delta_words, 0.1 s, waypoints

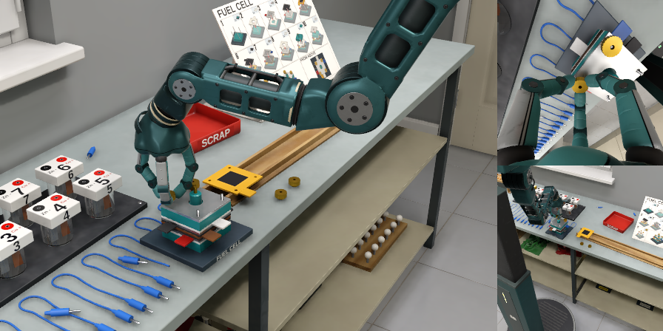R -143 640 1078, 4 100 -1, 87 -4 -49, 17, tips 0 -17 150, 15 8 150, -14 8 150. Base. Camera 744, 0 48 88, 100 0 0

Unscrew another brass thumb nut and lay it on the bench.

R up 2 tipnear 1 ccw 4 tipleft 1 open 27t500539468i455474449m543475452 B500500500
